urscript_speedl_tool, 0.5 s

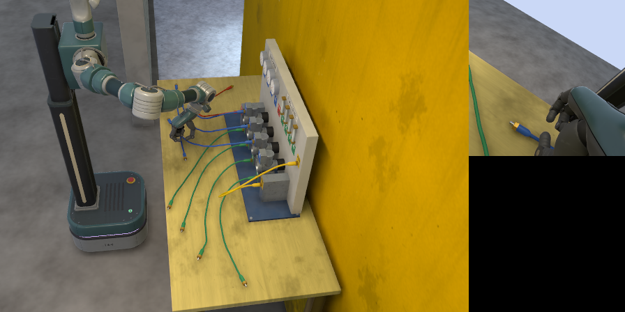R -151 1236 1406, 7 97 -24, -95 -1 -31, 7, tips 18 31 106, 18 63 108, 7 44 74, -10 41 66, -22 39 60. Base. Camera 1295, 3 68 73, 100 -5 0

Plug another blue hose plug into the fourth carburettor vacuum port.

speedl(in_tool([0.000, 0.004, 0.008, -0.01, 0.00, 0.03]), a=5)
rq_move(233)
set_thumb([0.000, -0.004, -0.001])
set_index([0.000, 0.000, 0.000])
set_middle([0.000, 0.000, 0.000])
set_ring([0.000, 0.000, 0.000])
set_little([0.000, 0.000, 0.000])
set_base([0.000, 0.000, 0.000])
